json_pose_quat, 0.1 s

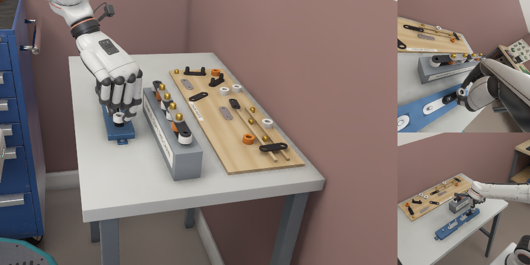R 480 -28 905, -2 1 -100, 64 -77 -2, 11, tips 22 44 176, 22 89 178, 10 64 89, -14 61 80, -31 59 72. Base. Camera 373 -928 1392, 28 81 -51, 96 -28 8
{"arm": {"position": [0.480, -0.028, 0.905], "rotation": [0.007, -0.941, -0.338, 0.007], "gripper": 0.011, "thumb": [0.022, 0.044, 0.176], "index": [0.022, 0.089, 0.178], "middle": [0.010, 0.064, 0.089], "ring": [-0.014, 0.061, 0.080], "little": [-0.031, 0.059, 0.072]}, "base": [0.000, 0.000, 0.000]}

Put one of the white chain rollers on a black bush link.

{"arm": {"position": [0.480, -0.028, 0.899], "rotation": [0.007, -0.941, -0.338, 0.006], "gripper": 0.000, "thumb": [0.023, 0.054, 0.174], "index": [0.023, 0.080, 0.176], "ring": [-0.014, 0.061, 0.079], "little": [-0.030, 0.059, 0.072]}}
